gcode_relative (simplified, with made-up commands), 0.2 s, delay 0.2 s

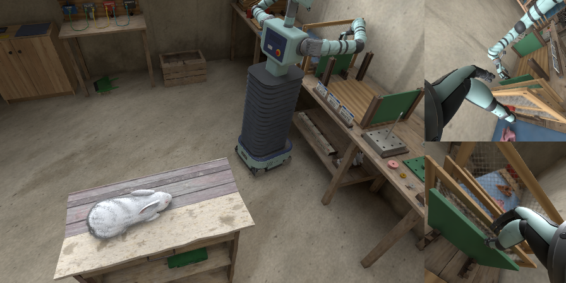R 550 -45 282, -1 -5 -100, 20 98 -5, 22, tips 13 22 105, 18 57 106, 4 56 105. L 358 257 464, 17 -30 -94, -47 82 -34, 81, tips 13 10 103, 18 -89 104, 3 -89 105. Base. Camera -1283 -1410 1241, 32 63 -71, 89 -45 0

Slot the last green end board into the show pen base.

T1 G91 G1 X1.9 Y4.3 Z-20.0 A-1.0 B0.3 C0.0 S21.9
T2 G91 G1 X-0.2 Y-0.3 Z0.1
